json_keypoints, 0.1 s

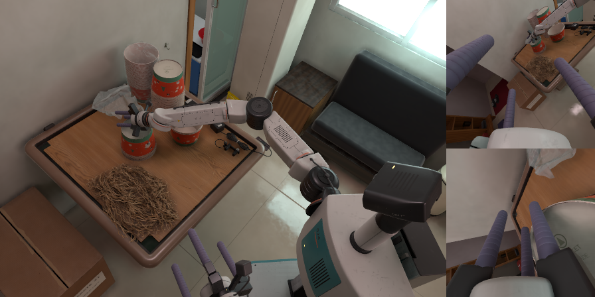R 803 -712 165, 77 -44 -47, -63 -64 -44, 46. L 533 34 566, 32 -91 -25, -90 -22 -38, 116. Camera 596 276 1278, -17 -58 -79, -99 10 14
{"right": {"points": [710.8, -659.6, 221.1, 824.1, -691.0, 180.0, 782.2, -733.3, 150.5]}, "left": {"points": [494.1, 143.6, 596.0, 471.5, 19.3, 540.6, 594.0, 48.7, 591.7]}}

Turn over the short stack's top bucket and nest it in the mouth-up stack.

{"right": {"points": [677.4, -642.0, 220.8, 790.6, -672.9, 179.3, 748.7, -715.3, 149.8]}, "left": {"points": [494.0, 143.6, 595.8, 471.6, 19.2, 540.5, 594.1, 48.7, 591.7]}}
